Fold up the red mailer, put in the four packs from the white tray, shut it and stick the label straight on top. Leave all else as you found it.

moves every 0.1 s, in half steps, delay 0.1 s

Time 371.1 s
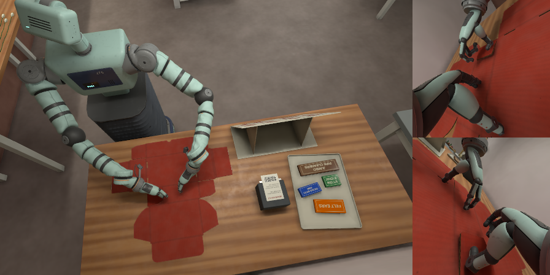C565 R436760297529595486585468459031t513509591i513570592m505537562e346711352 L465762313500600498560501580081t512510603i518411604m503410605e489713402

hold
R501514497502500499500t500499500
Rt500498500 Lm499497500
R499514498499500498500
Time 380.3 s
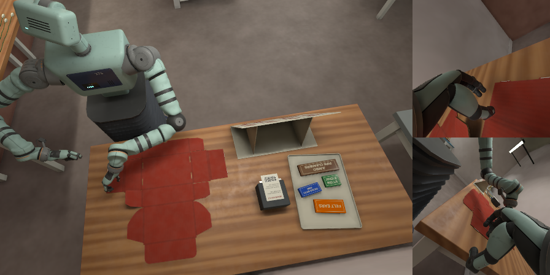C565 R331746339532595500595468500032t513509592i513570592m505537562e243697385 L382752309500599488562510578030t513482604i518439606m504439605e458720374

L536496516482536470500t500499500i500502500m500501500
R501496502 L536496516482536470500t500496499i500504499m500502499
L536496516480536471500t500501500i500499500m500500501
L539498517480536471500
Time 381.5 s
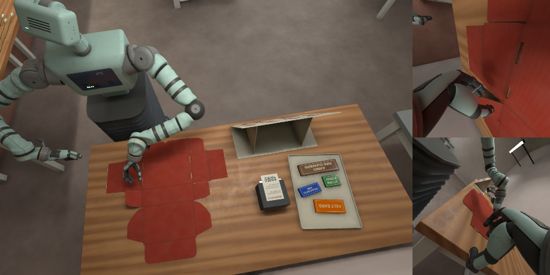C565 R331746339531595500595469500032t513509592i513570592m505537562e243697385 L407753312527565429596473512027t512480605i518441605m504441605e479706380

L509520449489502499500t500494500i500510500m500511500
L504512465496500501500t500495500i500505500m500505500
L503504482498500501500t500495500i500504500m500504500
L502498493t500496499m500501500
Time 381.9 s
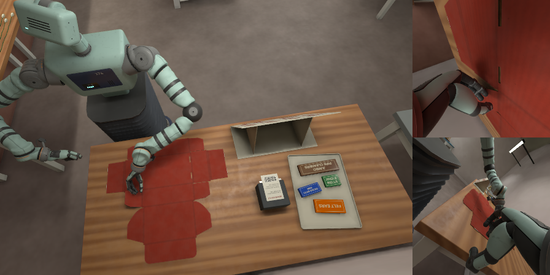C565 R331746339531595500595469500032t513509592i513570592m505537562e243697385 L409758301526557422595472511012t513474605i518450605m504450605e476709379

Lt501489497i500507498m500504499
Lt502481492i499513495m500507497
Lt500501500i500501500m500502500
Lt499502502i500501501m500503501
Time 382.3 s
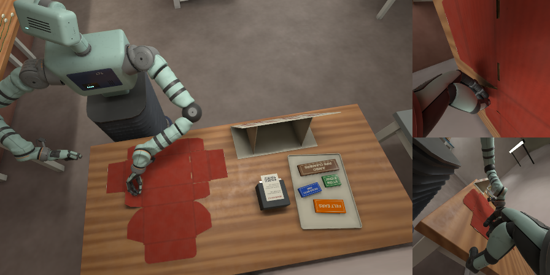C565 R331746339531595500595469500032t513509592i513570592m505537562e243697385 L409758300526557422595472511000t513464602i517456604m504454604e476709378

hold
Lt500499501i500503500m500504500
L501498502t500497500i500503500m500503500
Lt501489496i500507497m500503498
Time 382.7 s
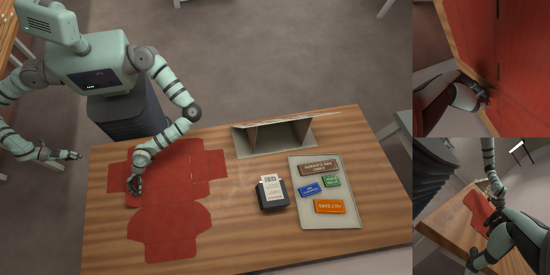C565 R331746339531595500595469500032t513509592i513570592m505537562e243697385 L409758300526557422595472511000t512466604i517456605m504457605e476709378

L499498503t503478490i499514493m500507496
L492496501t504476488i498516492m500508496
L480496498t503485494i499510496m501504498
L461498496t502496498i500504499m501501500
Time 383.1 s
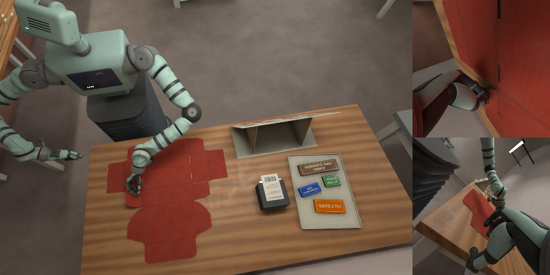C565 R331746339531595500595469500032t513509592i513570592m505537562e243697385 L408758299526557422595472511000t511461603i518458605m503460604e475709378

L443498493t501502500i499500500m501499501
L429496489500498500500i500501500
L419496488
L415496489
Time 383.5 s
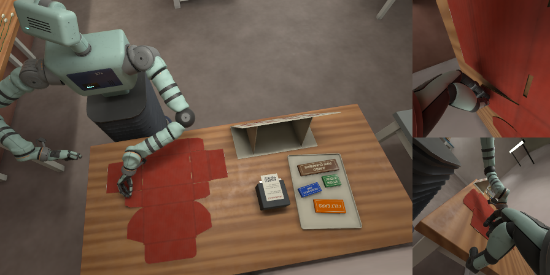C565 R331746339531595500595469500032t513509592i513570592m505537562e243697385 L396758297526557422595472512000t512464603i518457605m503458605e466713373

L415496489500498500500
L417496489
L419496488
L419496488498500501500
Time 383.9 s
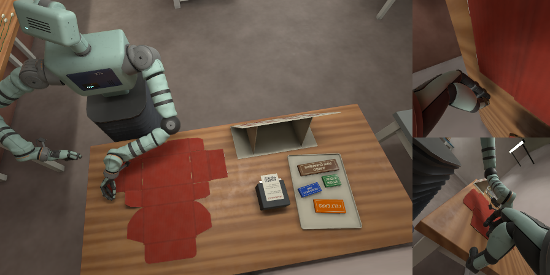C565 R331746339531595500595469500032t513509592i513570592m505537562e243697385 L377758294528557423595472513000t512465603i519458606m503458605e449716367

L421496489498498501500
L432496492
L448496493t501497499
L465496496i499502499
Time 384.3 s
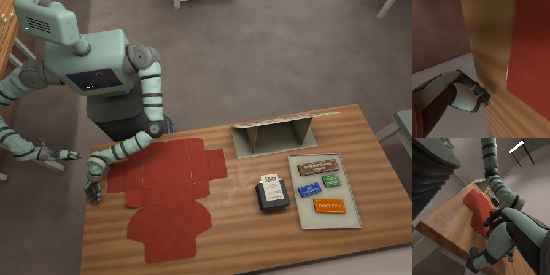C565 R331746339531595500595469500032t513509592i513570592m505537562e243696385 L360758291528557423595472514000t512465603i519458606m503458605e432716364

L483496499
L494496502
hold
hold
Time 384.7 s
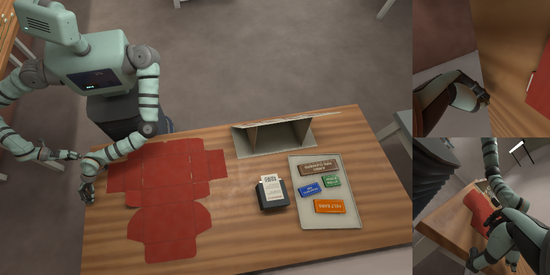C565 R331746339531595500595469500032t513509592i513570592m505537562e243697384 L354758291528556422595472514000t512464603i518457605m503458605e426715363

Rt500502499i500497500 L503474503t501498500i500501500e505486490
R504498501t501504499i501495500 L512450505503496503500t500509503i501490503m500489503
R518498492501500497500t501504499 L538428507509488510500t500531503i502472503m499472504
R537500478500500494500t501505500i501495500 L565418513516482516500t501543499i500458498m500458500
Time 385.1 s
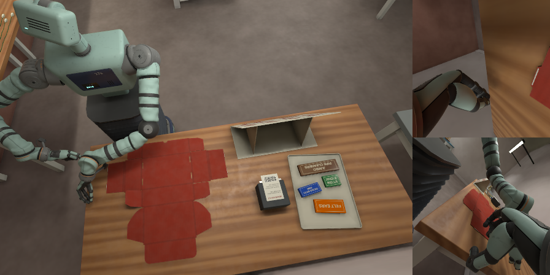C565 R331746339532595500595468500029t513511591i513567592m505537562e243697384 L355753291529557423595473515000t512466604i518455606m503456606e428713362

R563502459500500485500t500505500i500495500 L594440519522474522500t501536497i499466497
R583504444500500481500t500504500 L614470521527466527500i498479495m501482497
R593506437500498479500 L622488522531464530500m500490498
R595506434499498477500 L625496523531464530500
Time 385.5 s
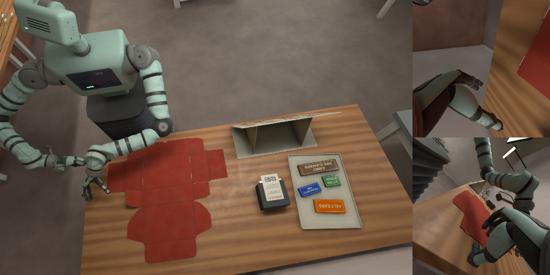C565 R344747330541591501591459500020t513516591i514561592m505537562e252708376 L374741295531573440594485530079t513508604i518416606m503416606e445713363

R595506434499500477500t500499500i500497499 L627500523531462530500
R595506436497502478500i500500499 L627500523531462530500
R595506436497502478500i500499499 L625500523531464530500
R593506437500502479500t501501500i500502500 L625500525531464530500
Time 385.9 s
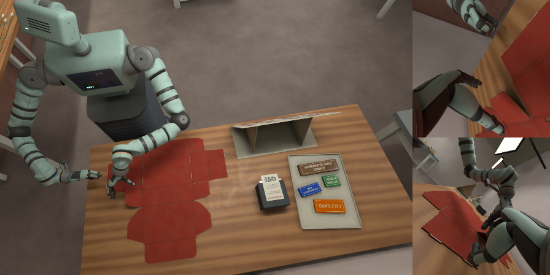C565 R365749315556583501583444501019t513516591i514559591m505537562e272721365 L401742300524591467585496552081t513510603i517415605m503410606e464714373

R591506438500502479500 L627500523531462530500
R585508444498502482500t500501500 L622502522530464528500
R577514459 L605514519524474522500
R567518474497502497500 L583526516515482514500
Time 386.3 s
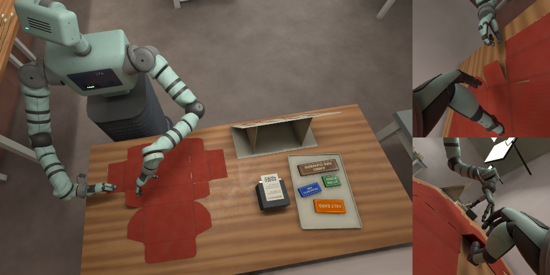C565 R386751301568573502573432501019t514517591i514561591m505537562e298726356 L428743306508599494568499573081t513510603i517415605m503410605e480711385

R551520490 L554526510509490508500
R536520501 L526520504
R522514504 L507510502
R512508505500500500500t500503500i500498501
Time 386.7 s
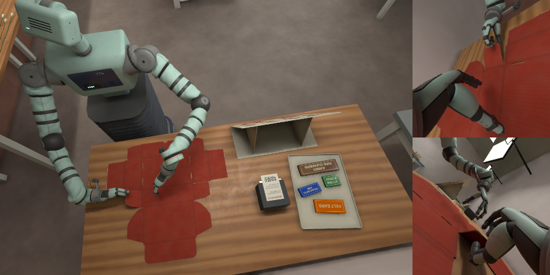C565 R398756297569572501572431501019t514517591i514561591m505537562e312725353 L441749308500600502562498579081t513510603i517415605m503410605e485711391

R503502503t500505500i500495501
Rt501505500 L499496503
Ri501494500 L499496503
Ri501494500
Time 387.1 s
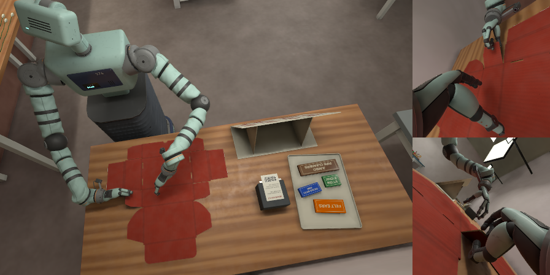C565 R400757298569572501572431501013t514521591i514558592m505537562e315725353 L441749308501600502562498579081t513510603i517415605m503410605e485711391

Rt500501500i501494500
Rt500502500i501494500
Rt500503500i500494500
Rt500504500i500494500
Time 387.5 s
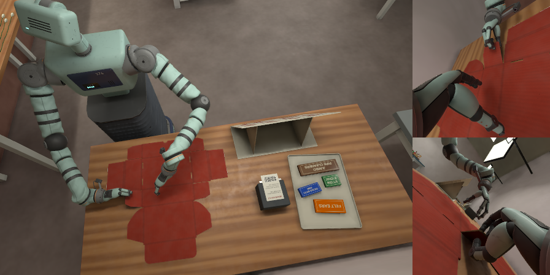C565 R400757298569572501572431501008t514523591i515551592m505537562e315725353 L441749308501600502562498579081t513510603i517415605m503410605e485711391

Rt500504499i500494499
Rt500504500i501495499
Rt500504500
Rt500504500
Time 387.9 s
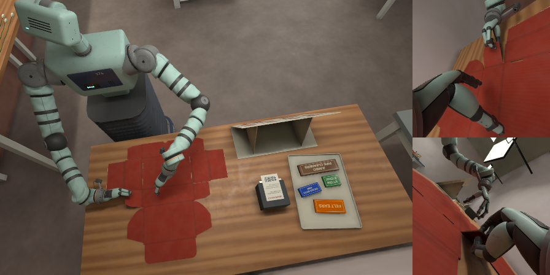C565 R400757298569572501572431501000t515528591i516544592m505536562e315725353 L441749308501600502562498579081t513510603i517415605m503410605e485711391

Rt501502498i501496498
Rt501509494i502490493m500500498
Rt502514490i503485488m500500497
Rt502516490i503485488
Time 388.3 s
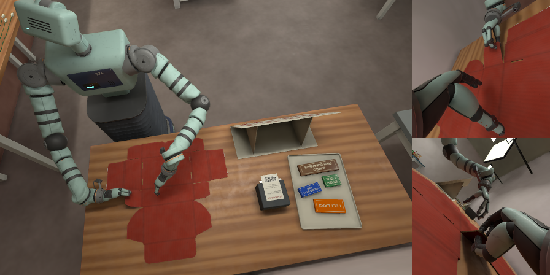C565 R400757298569572501572431501000t515530590i516543592m505537561e315725353 L441749308501600502562498579081t513510603i517415605m503410605e485711391

Rt502517490i503484488m500500497
hold
Rm500500497
hold
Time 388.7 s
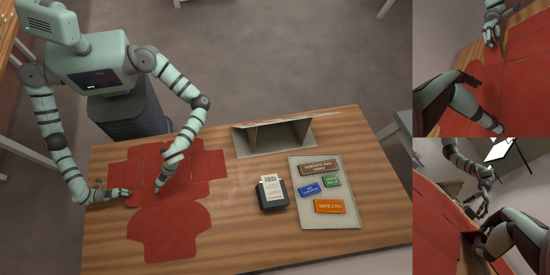C565 R400757298569572501572431501000t515530590i516543591m505537558e315725353 L441749308501600502562498579081t513510603i517415605m503410605e485711391

hold
Rm500500498
hold
L494496502
Rm500501498
L496496501
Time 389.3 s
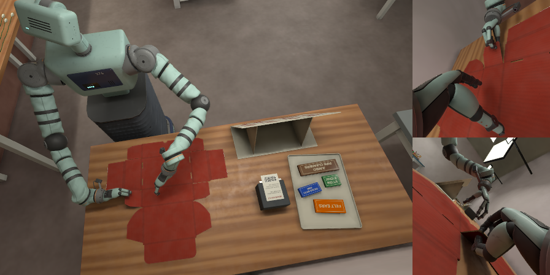C565 R400757298569572501572431501000t515530590i516543592m505537555e315725353 L441749308501600502562498579081t513510603i517415605m503410605e485711391

L498496501
hold
hold
R492498501 L494496500
R483498499e489496493 L489498499
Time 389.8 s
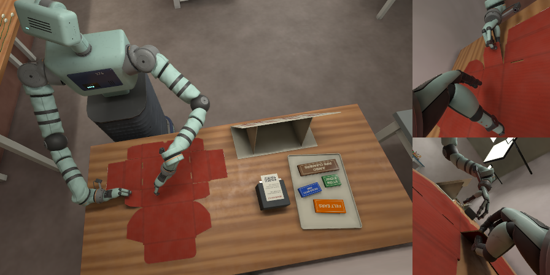C565 R400757298569572501572431501000t515530590i516543592m505538553e315725353 L441749308501600502562498579081t513510603i517415605m503410605e484711391

R469498495 L482498497
R455498491 L474498496
R442496489 L464500492
R429496487 L457500490
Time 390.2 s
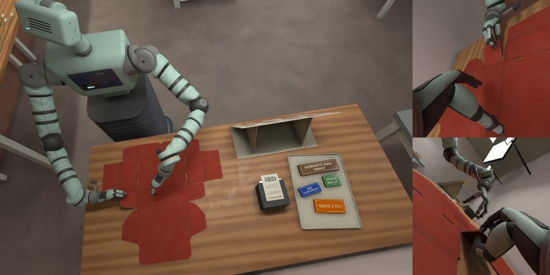C565 R393757296569572501572431501000t515530590i516543592m505538553e310725353 L436750307501600502562498579081t513510603i517415605m503410605e483712389

R422496485 L450500488
R420498485 L443502486
R420498485 L441502485
R420498485e482496502 L441502485
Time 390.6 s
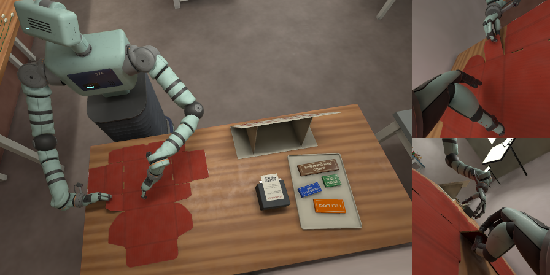C565 R376757293569572501572431501000t514530590i516543592m505538553e302725354 L425751303501600502562498579081t513510603i517415605m503410605e477713384

R419498484e487496500 L441502485
R422498485e488492495 L443502486
R424498486e491490492 L450502488
R429498487e494486489 L457500490498502501500
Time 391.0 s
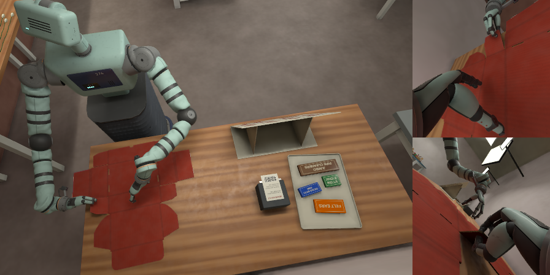C565 R359757289570572501572430501000t514530590i516543592m505538553e297724354 L412752300501600502562498579081t513510603i517415605m503410605e469715377

R440498490e498484488 L464500492
R453498492 L474500496
R469498495 L484498497
R483496499 L489498499
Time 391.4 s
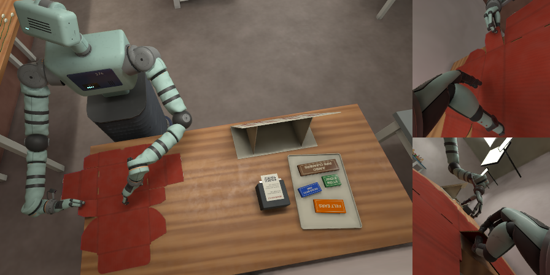C565 R347757286570572501572430501000t514530590i516543592m505538553e295722352 L405753298501600502562498578081t513510603i517415605m503410605e464716374

R492496501
hold
L501496502
hold
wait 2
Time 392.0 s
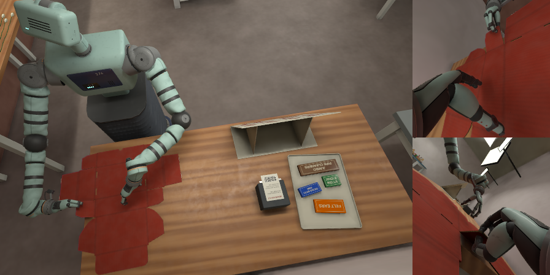C565 R345757286570572501572430501000t514530590i516543592m505538553e295721351 L404753298501600501562499578081t513510603i517415605m503410605e463716373

hold
L503498503
hold
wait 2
Rt502509495i502491494 L497524509500496500500
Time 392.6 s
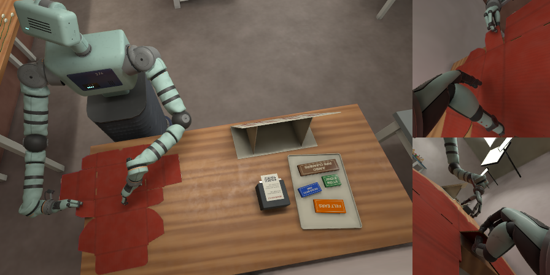C565 R345757286570572501572430501000t514530590i516543592m505538553e295721351 L405753298501600501562499578081t513510603i517415605m503410605e463716374

Rt500499500i500499500 L493550517500490500500
Ri500501500 L493550517500490500500
Rt500499500i500502500 L495536512500494500500
Rt500498499i500503500 L498518507
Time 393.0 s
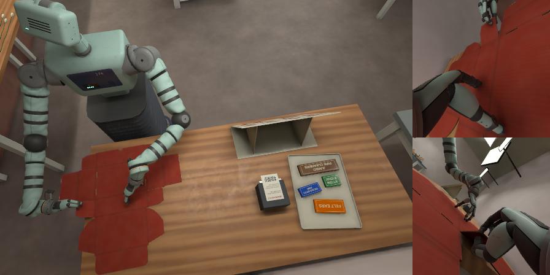C565 R345757286569572501572431501000t514529591i516544592m505538553e295721351 L403761300500600501558499582081t513510603i517415605m503410605e462720377

R507492502501500502500t500497500i500503500 Lm501500501
R536460495500502513500t500492501i499510500m500499503 L499514503i501496499m502502501
R567432492500506521500t499489501i498515500m500499506 L499514503505500496500i501495499
R573444498500512515500t499485500i498518499m500499506e498516515 Lm503502502
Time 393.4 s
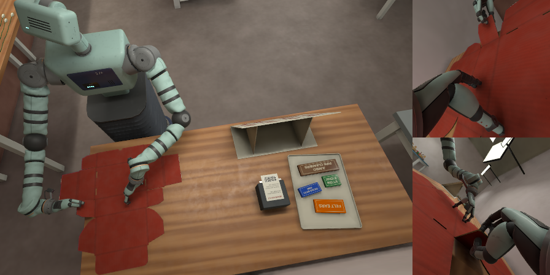C565 R350752285564577501577436500008t514523591i516551592m505537555e294721352 L403762301499600499557501582081t513511603i518413605m502409604e462722378

R564474505500520506500t499484503i498516500m500500505e507528523 L501512504i500497499
R561500506501524510500t500487503m500500504e505526523 Li500499500
R559516507502526520500t500489502i499505500 Li500501500
R554528504504528526500t500493501 Li500502501m503503503
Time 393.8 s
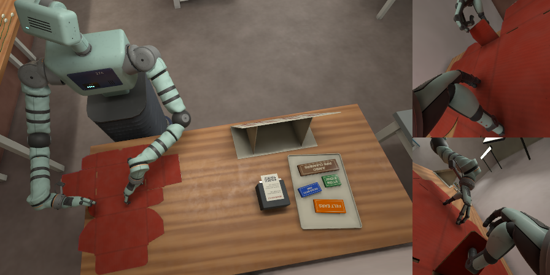C565 R365748286555583492582444487035t513505594i513569592m505536561e294725356 L403762301500600499557501582081t513511603i518409604m502409604e462722378

R545536503506528525500
R536538501505526523500t500499501 Lm504503503
R527540500507522521500t501501500 Lm504504502
R516536499505516517500t501503500
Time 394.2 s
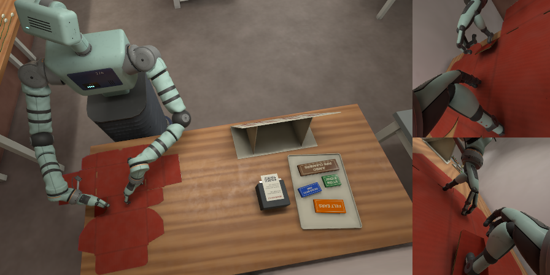C565 R373757286536592487587462468041t512500594i513570592m505536562e296727357 L403762301500600498556502583081t513511603i518411604m503409605e462722378

R510530499504510513500t500504500
R506524500t501504501
Lm504505502
R506518498t502501503
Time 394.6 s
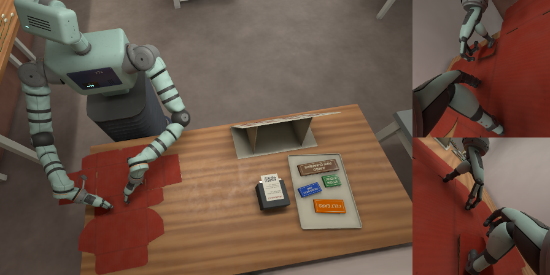C565 R374760286527595488587470461035t512506592i513570592m505536562e298726356 L403762301500600498556501583081t513511603i518411604m503409605e461722378

R506518498499500498500
Lm502506502
R500512500t502499504
R485492500499494498500t503498504
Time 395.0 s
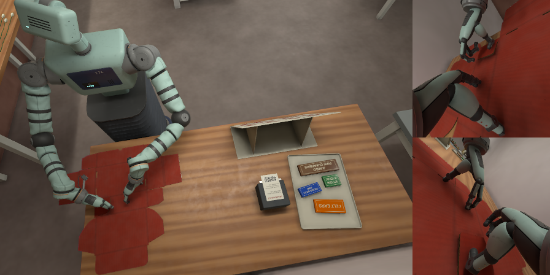C565 R375760286527596488587471461033t512507592i513570592m505536562e298726355 L403762301500600498557501582081t513511603i518411604m505409605e461722378

R466466500499488498500 L503512501m501507502
R438438511499484496500 L502494506
R417428530499478496500t500498501 L498476520
R408442554499474498500t498500499 L490462554
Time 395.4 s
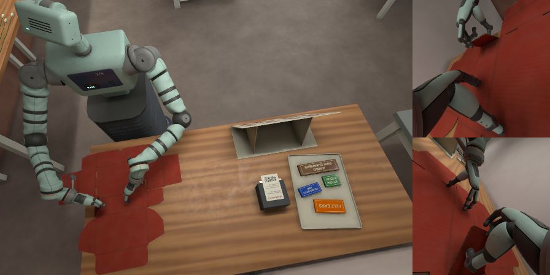C565 R365752287528595491590470470035t515506596i513570592m505536562e291723355 L403761302500600500557500582081t513511603i518411604m506412606e462722378

R408462575500474500500t498502496 L482462590m498498499
R413482590500474500500t499503496 L480476609m498496498
R419500595502474499500t499503496 L479492614m498496498e520526550
R426512599502478499500 L479500612
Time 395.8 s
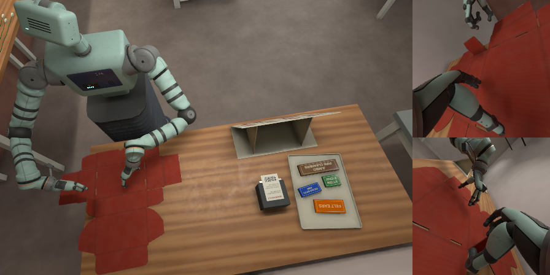C565 R346745304530595495594470487033t513508593i513570592m505536562e271720364 L399755321501600501557499582081t513511603i518411604m504412606e468723384

R436522602502480499500 L479506601
R445532605502482499500e453508584 L485524572
R454544600502484499500e466512584 L494540540
R469564575502488499500e488520567 L497536518
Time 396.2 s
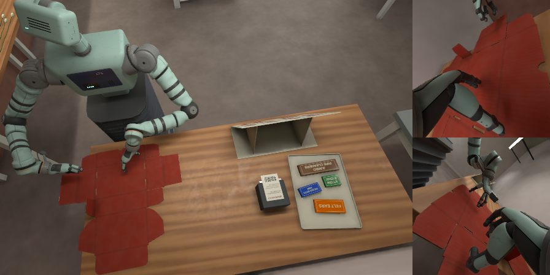C565 R333752327531595499595469500032t513509591i513570592m505536562e258721382 L396759339501600501557499582081t513511603i518411604m504411605e470729395

R485578547e508530544 L500524506
R496566522501496502500e515528522 L501516502m500499501
R506542506
R529518506 Lm501500502
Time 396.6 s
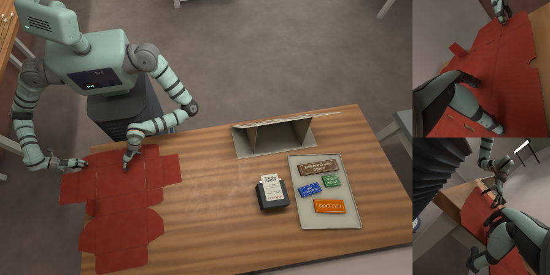C565 R330766336531595501595469504032t513509591i513570592m505536562e258726393 L395762341500600499557500582081t513511603i518411604m503410604e470731398

R547500508
R536486508 L502512499506500498500
R513468502500500500500 Lm502499502
R504454499501504491500 Lm502499503
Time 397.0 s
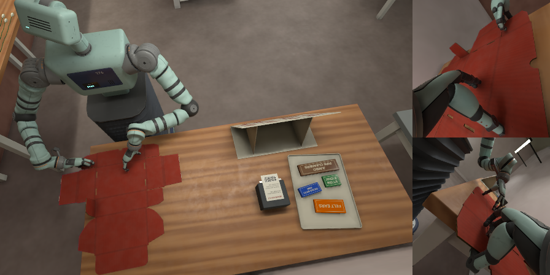C565 R337765337530595501595470504032t513509591i513570591m505536562e261729392 L395762340499600499557501582081t513511603i518411604m503411604e470731399

R504450501501508483500
R509448503500506473500
R516450503501502464500
R525454505501500464500 Lm501498501
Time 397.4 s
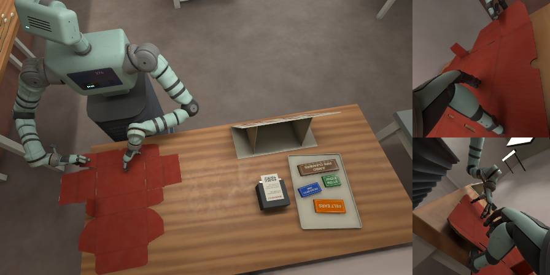C565 R339754337545589500589455501032t512509591i513570592m505536562e259728394 L396762340499600498557502582081t513511603i518411604m504411606e470731399

R533460506500502468500
R544472507500510481500
R552488507501518496500t501500500 Lm501497501
R559504507501524510500e526522509
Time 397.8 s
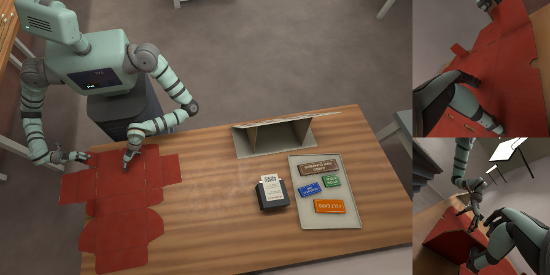C565 R348747338561579497579439496032t512509591i513570592m505536562e263733398 L396762340499600498557502582081t513511603i518411604m503411606e470731399

R561516506503526522500e527520500
R553526502504528526500
R544534501504528526500t500500501
R535540499505526523500
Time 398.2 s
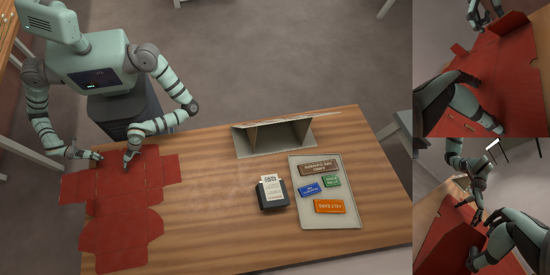C565 R360752339546588489585453478032t513509591i513570592m505536562e269737398 L396762340499600498557502582081t513511603i518411604m504411606e470731399

R526540496507524521500 Lm501497500
R518536496506518519500
R510530499505510515500
R504516499 Lm501497501
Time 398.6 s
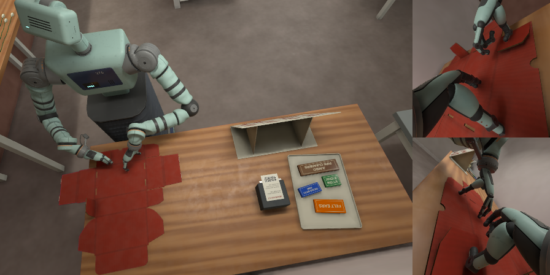C565 R365760339530594487587467463032t513509591i513570592m505536562e278743399 L396762341499600498557502582081t513511603i518411604m504410605e470731399

R502512499t500499500
hold
hold
R488484495500496500500t502498501
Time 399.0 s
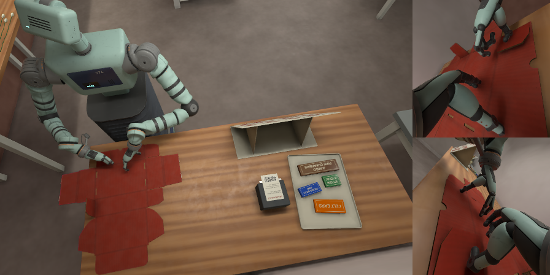C565 R365761339527595488587470462031t511510591i513570592m505536562e280743398 L396762341499600498557502582081t513511603i518411604m503410605e470731399

R471454494499490498500e467478477 L499512498
R452424488501486497500e446458461 L501498496
R435412481501482497500e429438447 L501482489
R419430463500476500500e426428450 L505466463
